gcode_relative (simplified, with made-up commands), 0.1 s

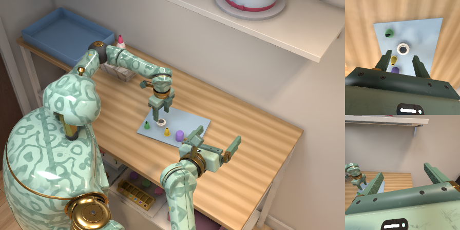R 476 -178 463, 80 59 -11, 59 -76 26, 110. L 463 283 79, -1 0 -100, 86 51 -1, 58. Base. Camera 87 -813 1345, 24 63 -74, 94 -33 3

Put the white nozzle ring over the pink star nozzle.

G4 P0
